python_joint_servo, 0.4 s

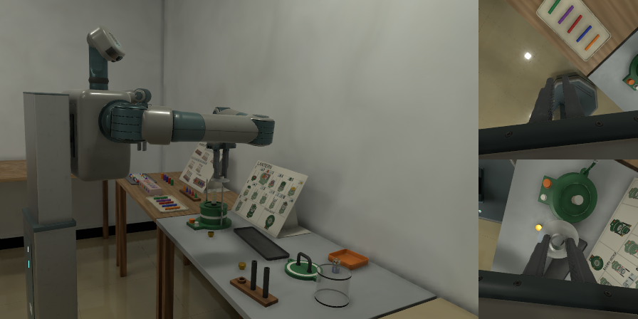R joints 87 19 -84 102 -91 96 -13, 560 -18 1011, -1 -1 -100, 99 10 -1, 33. L joints 107 84 -93 132 101 -99 -89, 393 436 1076, 0 0 -100, 67 -74 0, 16. Torso joints 741. Base. Camera -354 -1345 1348, 60 78 -16, 80 -60 4
right.servo_j([1.524, 0.328, -1.468, 1.783, -1.591, 1.672, -0.219])
right.gripper.move(0.033)
left.servo_j([1.871, 1.462, -1.628, 2.298, 1.756, -1.731, -1.559])
left.gripper.move(0.016)
torso.move(0.741)
base.move(0.000, 0.000, 0.000)

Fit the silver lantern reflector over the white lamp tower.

right.servo_j([1.491, 0.135, -1.502, 1.551, -1.655, 1.625, -0.262])
right.gripper.move(0.023)
left.servo_j([1.872, 1.460, -1.627, 2.300, 1.758, -1.732, -1.555])
